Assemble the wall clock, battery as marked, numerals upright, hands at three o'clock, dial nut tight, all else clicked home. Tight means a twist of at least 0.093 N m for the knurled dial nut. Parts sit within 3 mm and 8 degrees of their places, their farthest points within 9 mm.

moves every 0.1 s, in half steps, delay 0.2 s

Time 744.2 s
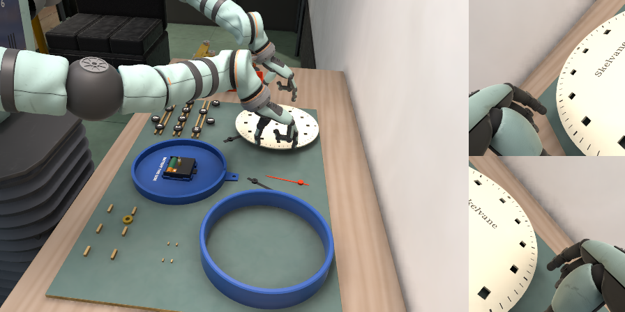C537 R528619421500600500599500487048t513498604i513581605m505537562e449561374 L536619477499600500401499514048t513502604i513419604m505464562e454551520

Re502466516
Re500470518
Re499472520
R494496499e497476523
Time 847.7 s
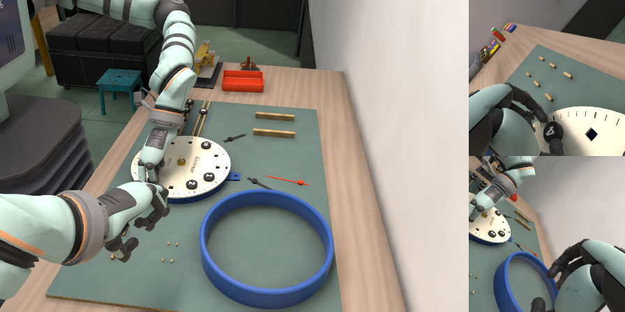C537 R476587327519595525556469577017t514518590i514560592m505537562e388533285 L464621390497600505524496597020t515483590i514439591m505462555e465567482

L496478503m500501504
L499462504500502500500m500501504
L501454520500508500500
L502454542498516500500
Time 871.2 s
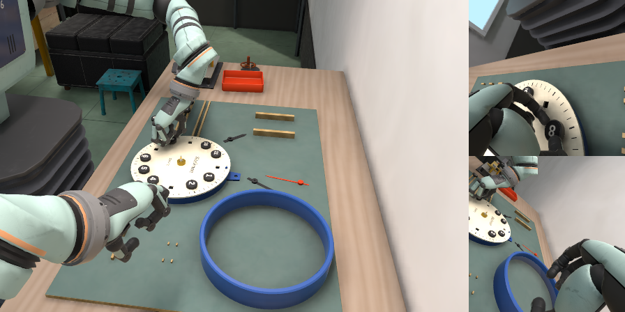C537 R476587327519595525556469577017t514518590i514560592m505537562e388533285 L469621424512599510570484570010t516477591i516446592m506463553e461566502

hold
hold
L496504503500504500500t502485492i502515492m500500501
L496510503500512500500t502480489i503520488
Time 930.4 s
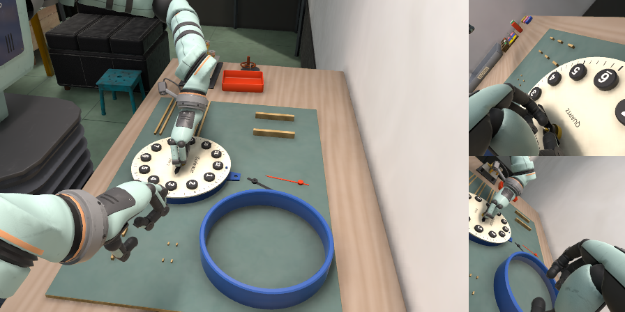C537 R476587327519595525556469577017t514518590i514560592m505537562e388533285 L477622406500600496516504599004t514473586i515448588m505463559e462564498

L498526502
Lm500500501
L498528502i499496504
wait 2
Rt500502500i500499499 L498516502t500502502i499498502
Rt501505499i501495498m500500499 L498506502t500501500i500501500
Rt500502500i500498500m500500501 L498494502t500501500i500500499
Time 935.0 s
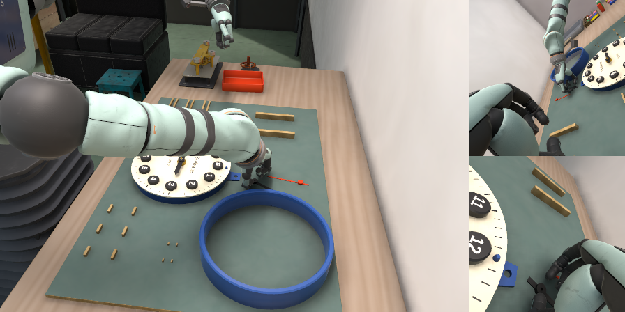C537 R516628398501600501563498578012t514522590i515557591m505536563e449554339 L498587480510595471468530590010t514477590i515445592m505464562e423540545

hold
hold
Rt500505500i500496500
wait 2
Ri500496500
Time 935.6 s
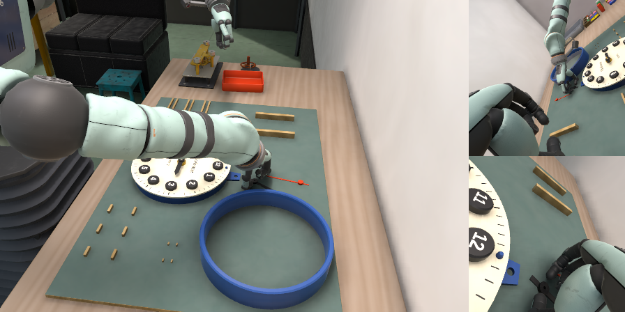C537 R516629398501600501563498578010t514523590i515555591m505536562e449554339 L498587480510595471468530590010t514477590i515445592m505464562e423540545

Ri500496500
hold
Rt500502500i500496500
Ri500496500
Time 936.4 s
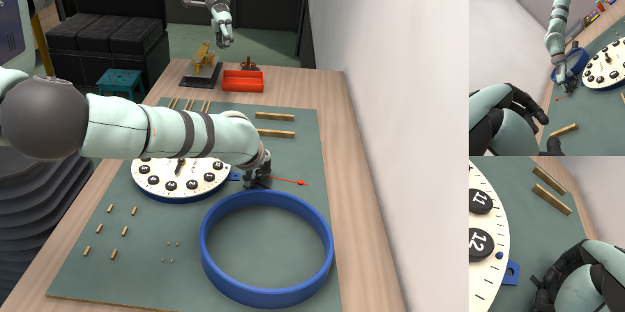C537 R516629398501600501563498578003t514528590i515550591m505536562e449554339 L498587480510595471468530590010t514477590i515445592m505464562e423540545

Rt501504499i501496499
Rm500500497
Rm500500497
hold
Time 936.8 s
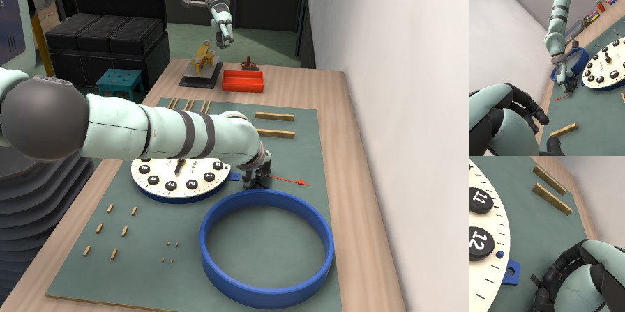C537 R516629398501600501563498578003t515528589i516549591m505536560e449554339 L498587480510595471468530590010t514477590i515445592m505464562e423540545

Rm500500497
hold
hold
Rm500500498
hold
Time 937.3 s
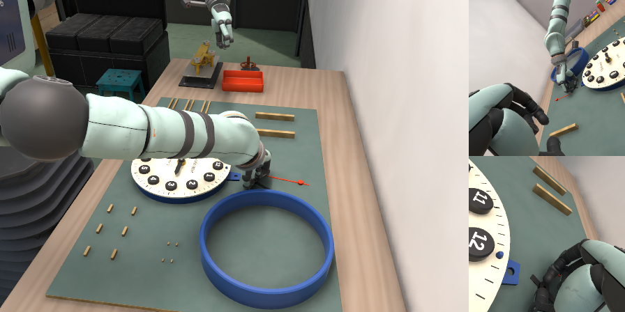C537 R516629398501600501563498578002t515528590i516549591m505536555e449554339 L498587480510595471468530590010t514477590i515445592m505464562e423540545

hold
Ri500496498m500501499
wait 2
R498492498
R498484498
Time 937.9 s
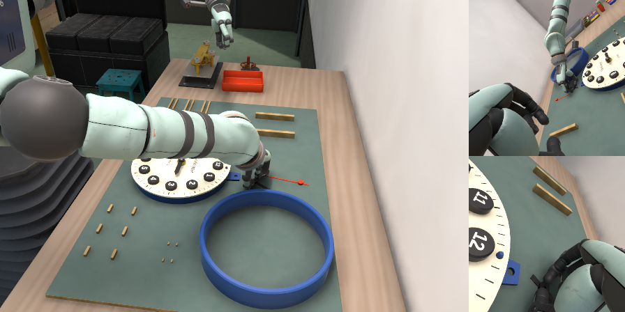C537 R516629398501600501563498578003t515528590i515549591m505537553e449554339 L498587480510595471468530590010t514477590i515445592m505464562e423540545

R496470499
R496456499
R496442501
R492436501500498500500
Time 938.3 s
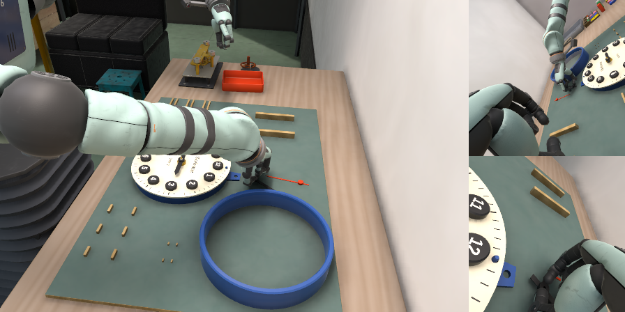C537 R516625398501600501563498578003t515528590i515549591m505537553e449549337 L498587480510595471468530590010t514477590i515445592m505464562e423540545

R470440504500490500500
R445450510500480500500
R419470513500470500500
R399488518500462502500
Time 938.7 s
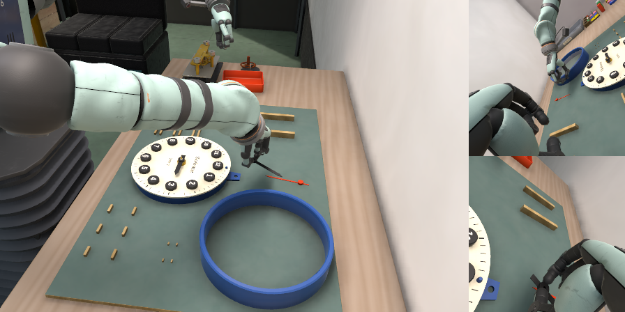C537 R512612399502600501558498581003t515528590i515549591m505537553e447540333 L498587481510595471468531590010t514477590i515445592m505464562e423540545

R392496519500458502500
R392498519500460502500
R402506519500464502500
R417514515500468502500
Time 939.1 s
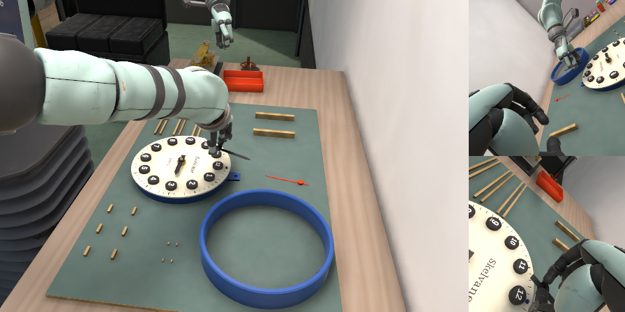C537 R491610403501600501534498594003t515528590i515549591m505537553e444537325 L498587480510595471468530590010t514477590i515445592m505464562e423540545

R449524509500480502500
R478530503
R494520499
R498506498
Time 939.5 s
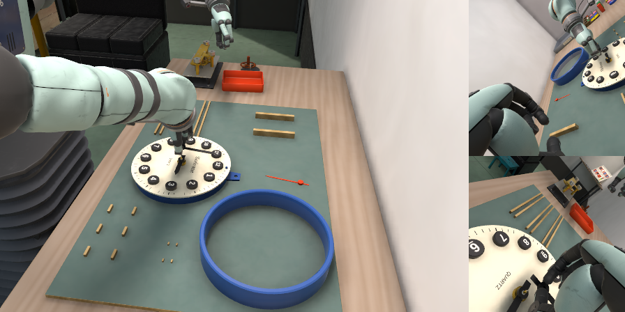C537 R476614406500600501516499599003t515528590i515549591m505537553e444540324 L498587480510595471468530590010t514477590i515445592m505464562e423540545

hold
hold
R496500501494488501500
R496504503490480499500
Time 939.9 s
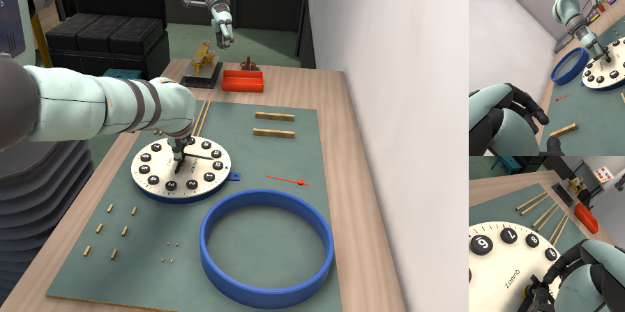C537 R476616406500600501516499599003t515528590i515549591m505537553e444540324 L498587480510595471468530590010t514477590i515445592m505464562e423540545

R498506502492486499500
R498508500
hold
hold
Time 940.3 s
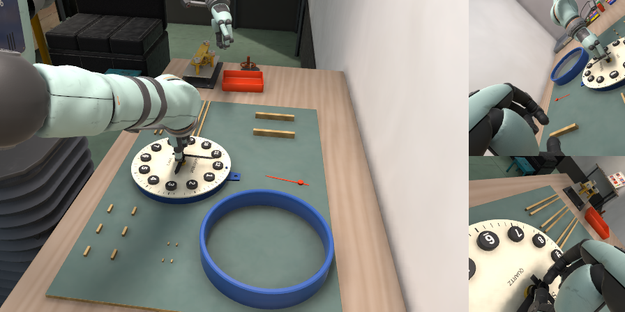C537 R476618406500600496506504600003t515528590i515549591m505537553e445541327 L498587481510595471468530590010t514477590i515445592m505464562e423540545

hold
hold
R500502498
R500504498
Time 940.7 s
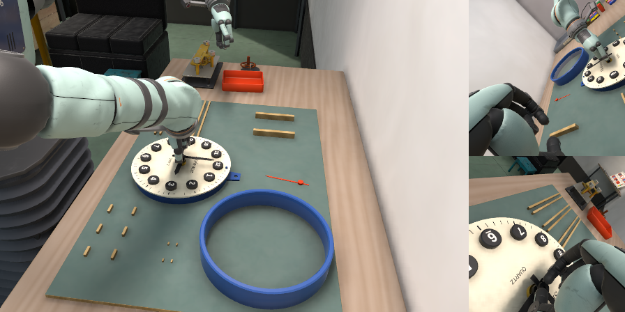C537 R476618406500600496506504600003t515528590i515549591m505537553e445541327 L498587480510595471468530590010t514477590i515445592m505464562e423540545

R498502498
hold
hold
hold
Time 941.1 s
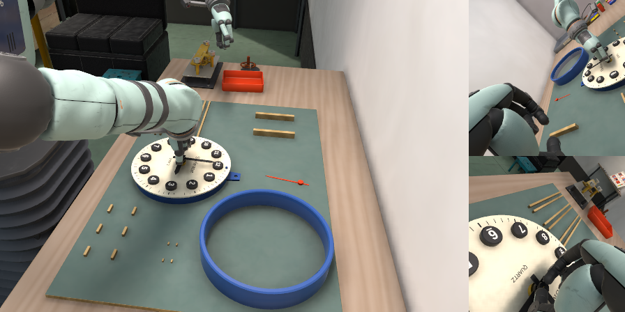C537 R477619406500600496506504600003t515528590i515549591m505537553e445542327 L498587480510595471468530590010t514477590i515445592m505464562e423540545

R498498498500498500500e506480511
Rt499504499i501495498m500501499e509456525
Re511454533
Re506458529
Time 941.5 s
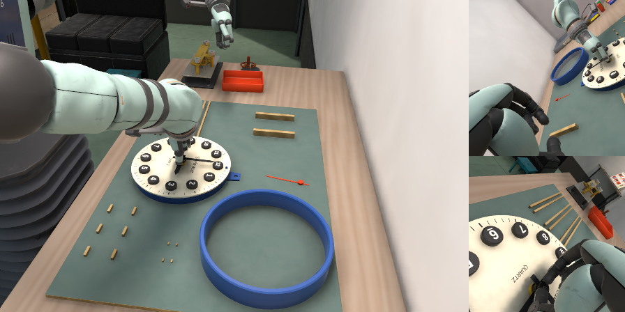C537 R476619406500600496505504600003t515528590i515549591m505538553e446537330 L498587480510595471468530590010t514477590i515445592m505464562e423540545

Re506464531
Re504470526
hold
hold
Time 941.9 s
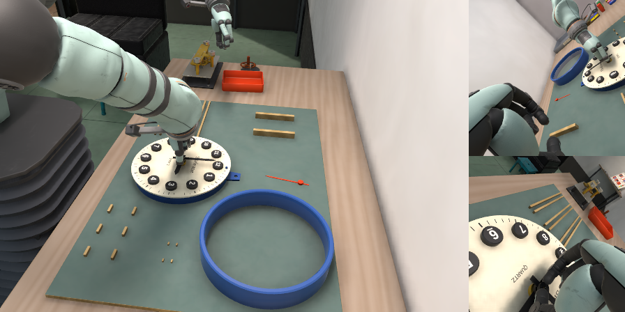C537 R476619406500600496505504600003t514528590i515549591m505538553e448528336 L498587481510595471468530590010t514477590i515445592m505464562e423540545

hold
Rt500502499i500498499
Rt500499500i500500499
Ri500501500
Rt500498500i500502500
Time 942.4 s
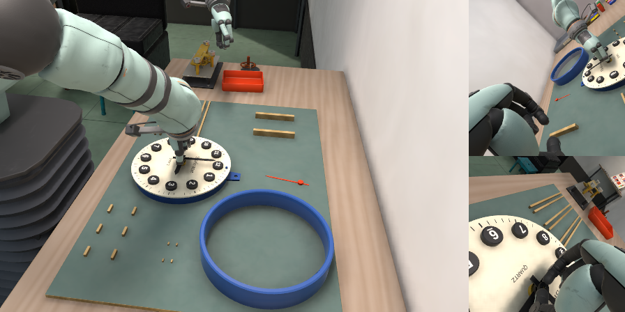C537 R476619406500600496505504600004t514528590i515549591m505538553e448528337 L498587480510595471468530590010t514477590i515445592m505464562e423540545

Rt500497500i500503500
Rt500496500i500504500
Rt500496500i499505500m500499504
Rm500498506
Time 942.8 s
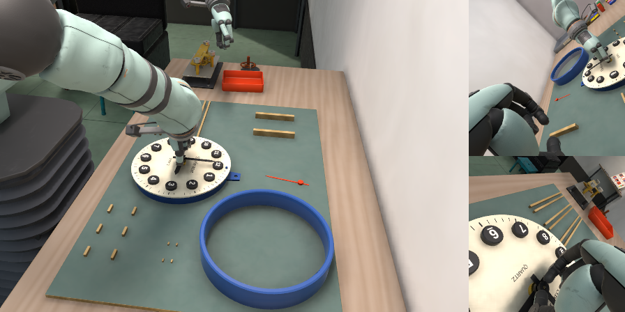C537 R477619406500600496505504600008t514525590i515552591m505538553e448528337 L498587480510595471468530590010t514477590i515445592m505464562e423540545

Rm500499506
Rm500499506
hold
Rm500500503
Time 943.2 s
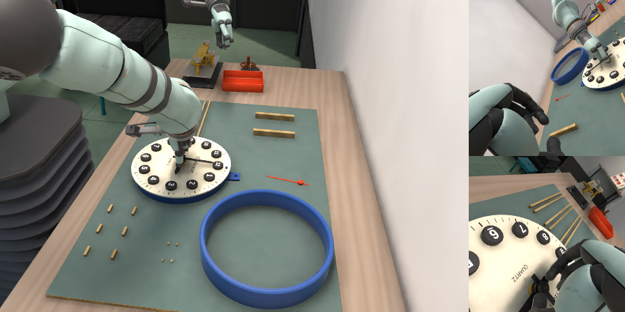C537 R477619406500600496505504600011t514522590i514556591m505537559e448528337 L498587480510595471468530590010t514477590i515445592m505464562e423540545

R498492500
R498486500
R498486498500512500500m500500501
R497492496502530500500
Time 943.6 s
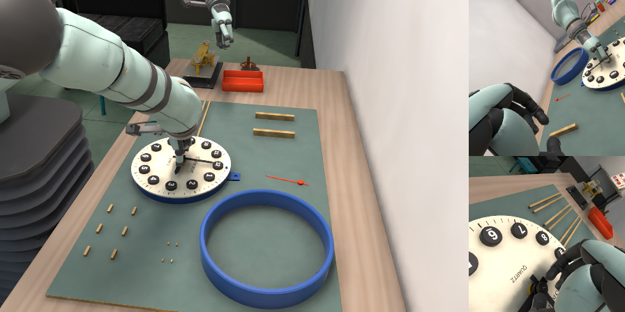C537 R477618406500600496505504600011t514522590i514556591m505537562e447527337 L498587480510595471468530590010t514477590i515445592m505464562e423540545

R496496501502550498500
R494498503504570499500
R496496501506586499500e490430606
R499494496504592497500e487450599
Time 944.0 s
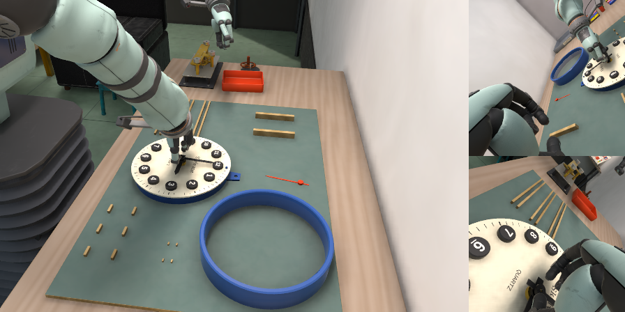C537 R476618407499600498541503591011t514522590i514556591m505536562e446515348 L498587480510595471468530590010t514477590i515445592m505464562e423540545

R501496494501596496500e492478574
R499498494501596494500e499498551
R497500494499592496500e506516531
R495500497499588496500e513530518
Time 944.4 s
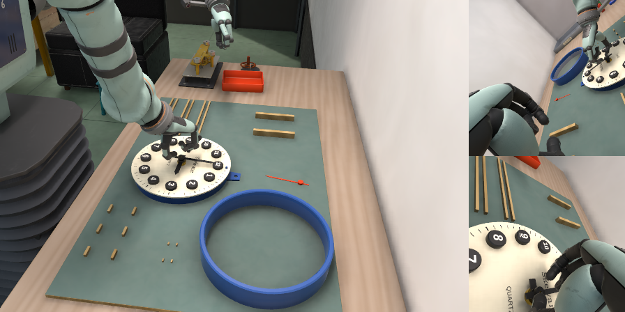C537 R477617406501600501591498542011t514522590i514556591m505536562e445508364 L498587481510595471468531590010t514477590i515445592m505464562e423540545

R494500499500574498500e515540510 L498498498
R494498503500552498500e514534500
R494500503500530498500e513532492
R496500501e510524485
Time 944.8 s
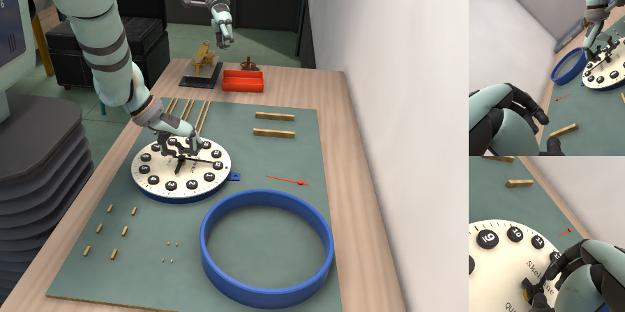C537 R476618406503600499599497488011t514522590i514556591m505536562e447514365 L498587480510595471468530590010t514477590i515445592m505464562e423540545

R498502498502502500500e508520483
Re506518485
R498500498500500500500
R498502498
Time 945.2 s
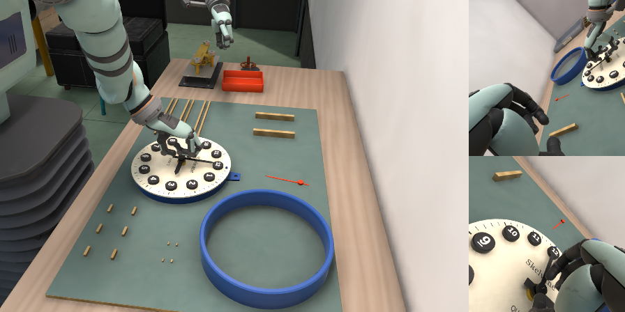C537 R476618406503600500598496483011t514522590i514556591m505536562e449519362 L498587480510595471468530590010t514477590i515445592m505464562e423540545

hold
hold
hold
hold
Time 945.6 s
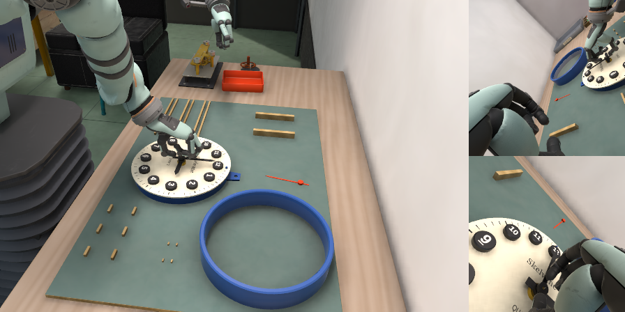C537 R476619406503600499598496483011t514522590i514556591m505536562e449519362 L498587480510595471468530590010t514477590i515445592m505464562e423540545

R498500498e503510494
R498502498e506520485
R498504498t500500501e506522487
R498506498e506524487
R498508498
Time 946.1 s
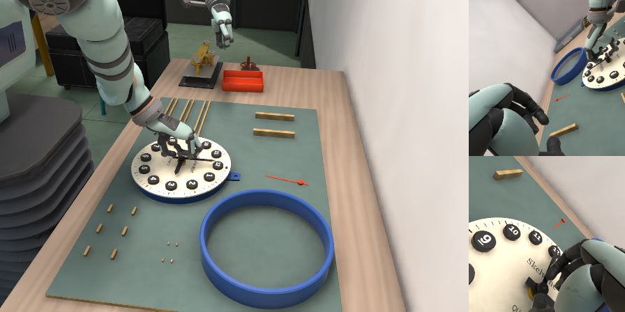C537 R476619406504600499598496483011t514522590i514556591m505536562e450521360 L498587480510595471468530590010t514477590i515445592m505464562e423540545

R498510498i500500501
hold
Ri500500502
Rt501499502
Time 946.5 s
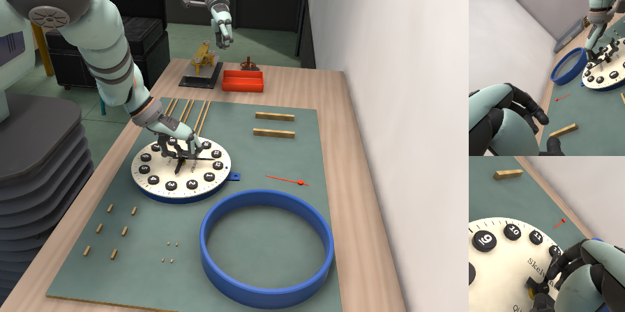C537 R476620406504600499598496483011t514523590i514556590m505536562e450523358 L497587480510595471468530590010t514477590i515445592m505464562e423540545

hold
Ri499500502
R498506498t501498502i499501502 Lt500501500i500499500
R498496498
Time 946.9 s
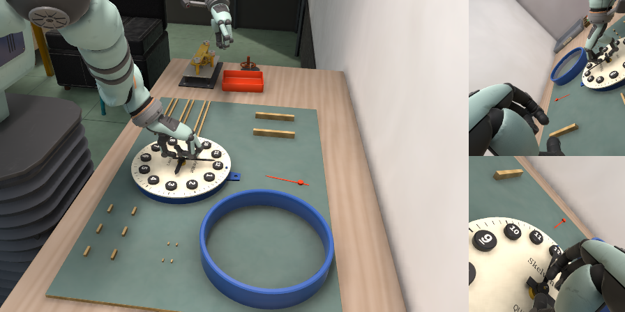C537 R476619406504600500598496483011t514523590i515556591m505536562e450523358 L497587480510595471468530590010t514477590i515445592m505464562e423541545

R498486498t501498502i499502502
R498472498
R495462495500498498500t500500499i500500499
R496456472499490496500
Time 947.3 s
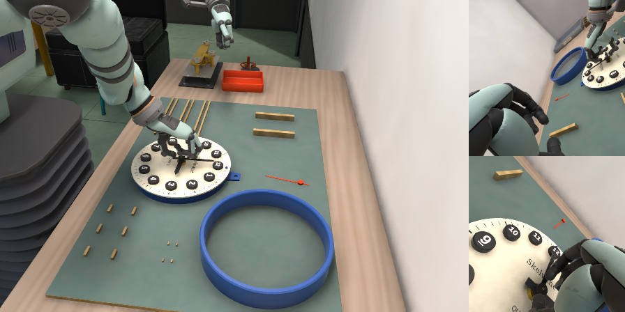C537 R476618406503600499598497483013t515521592i514557593m505536562e449520358 L498587480510595471468530590011t514477590i515444592m505464562e423540545

R496456444499478494500
R499458415499466492500
R498460397501460490500e449476364 L499498494500498500500
R497460391503458490500e428482356 L501500478502488500500
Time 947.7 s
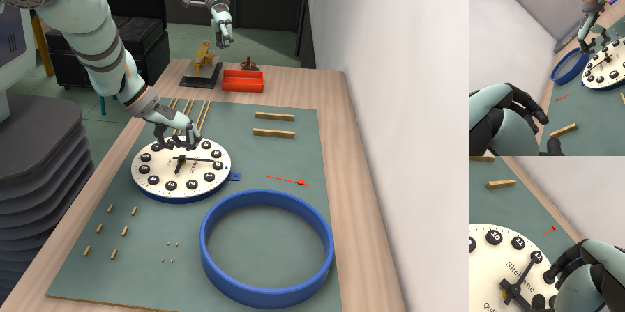C537 R476609398507600499600493495013t515521591i514557592m505536562e445514341 L498587481510595471468531590011t514477590i515444592m505464562e423540545

R496462394501458490500 L503504461504476501500
R496464400501460492500e400508370 L507506445506464503500
R497468406503462492500e394514389 L509512432509456505500
R500468411503466492500e403504422 L510510426509456505500
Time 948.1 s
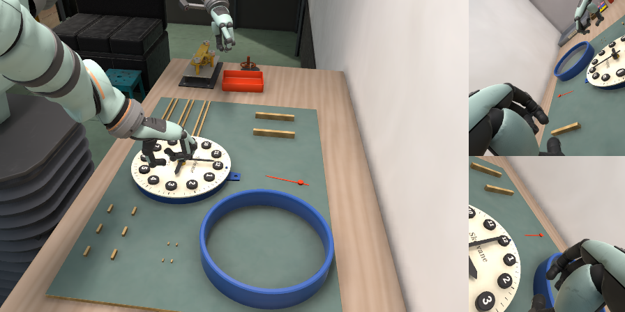C537 R476601375514599504595485527013t515521591i514557592m505536562e425512310 L499589475512596475456528585011t514477590i515444592m505464562e425539544

R499470419503468494500 L510508424507456505500
R500472423503470494500 L512508426505456505500
R498472426505470493500 L513510430505454503500
R500470429505470493500 L515510429505452503500e573534442
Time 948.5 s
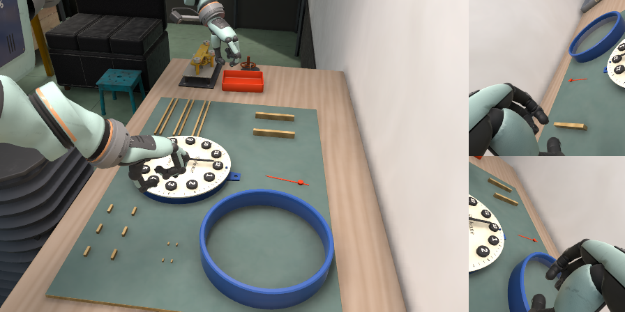C537 R476594356518598511584479550013t515521591i514557592m505536562e405512297 L501592459514598485429520568011t514477590i515444592m505464562e436539537

R500470427505470495500e464504485 L514508427505452505500
R499470419505466495500e465528477 L515512419505448509500
R496472412505464495500e470540476 L518516407506440511500
R496484430504472497500e488534484 L520518398504434512500
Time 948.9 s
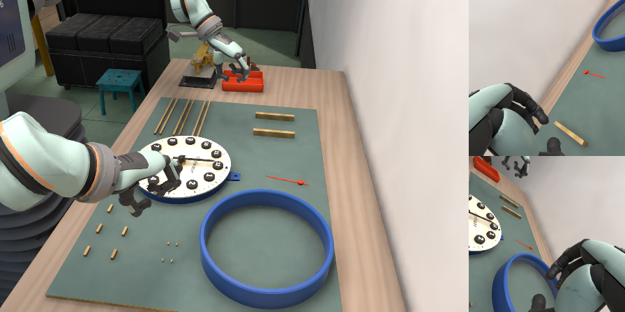C537 R477588340520596519569472567013t515521591i514557592m505536562e395513293 L505595443513599493409515539011t514477590i515444592m505464562e453546522

R497504460502484498500 L520516396502434512500
R496508486 L515516405502438512500
R496502501502498500500 L513516416501444510500
L508518440499460506500
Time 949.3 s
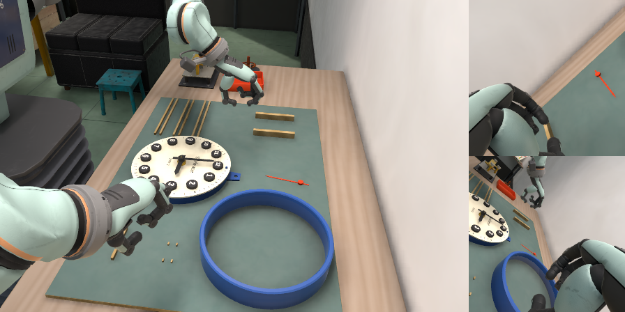C537 R477587326519595525556469577013t515521591i514557592m505536562e393518290 L509599421505600499400505492011t514477590i515444592m505464562e467549489

L502522471499478504500
L499518492
L498508500500498500500
hold
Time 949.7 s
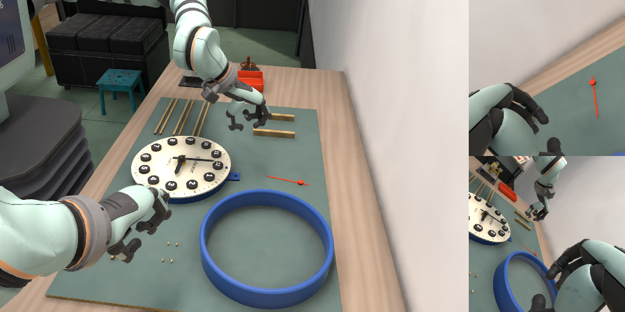C537 R476587326519595526555468577013t515521591i514557592m505536562e394518290 L511604410500600500405500467011t514477590i515444592m505464562e468551474

R498496502
hold
hold
L499496504
R499496506 L497496508
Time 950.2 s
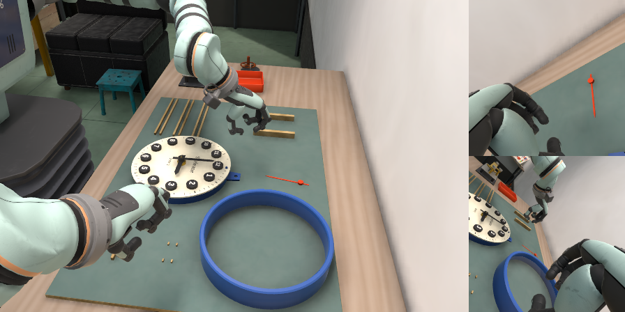C537 R477587327519595526555468577013t515521591i514557592m505536562e394518290 L511604409500600500406500467011t514477590i515444592m505464562e468551474

R499496506498500500500
hold
R496496503
hold
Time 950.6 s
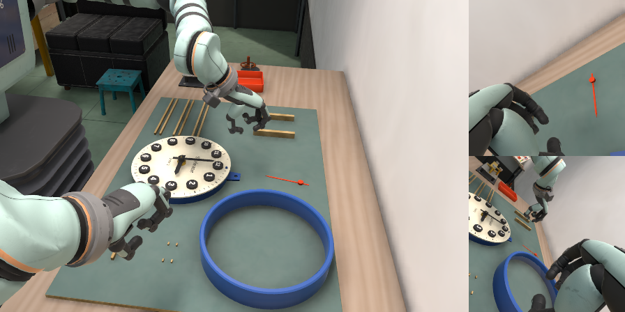C537 R477587327518595525555469577013t515521591i514557592m505536562e394518290 L511604410500600500406500467011t514477590i515444592m505464562e468551475

L498496502
R498494502
Re500510500 L498494502e504502499
Re495518497 Le508506501
R498494502e494524497 Le510512503
Re492526497 Le512514502
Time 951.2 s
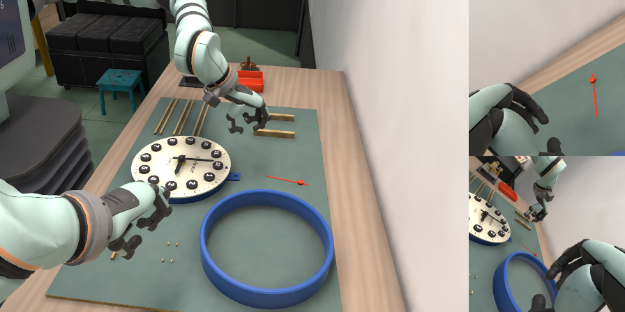C537 R476587327518595525555469577013t515521591i514557592m505536562e393520290 L511604410500600500406500467011t514477590i515444592m505464562e469552475

Re489534495 L498494502e514516502
Re487542494 Le516516502
Re487550494 L498492502e517516504
R496494503e489556491 Le518518502
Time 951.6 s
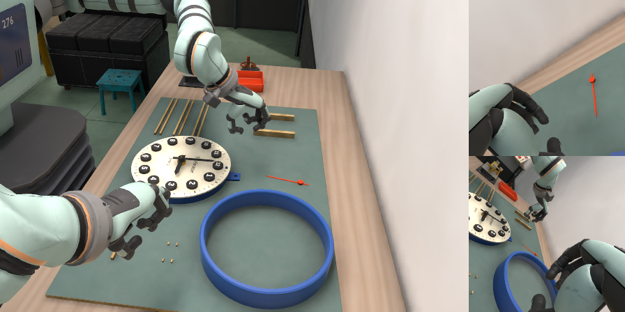C537 R477587327518595525556469577013t515521591i514557592m505536562e389528289 L511604410500600500406500467011t514477590i515444592m505464562e472555476

Re491560491 Le518518502
Re495562493 Le518518502
Re497562492 Le516518500
Re501558494 L496496503e514516500
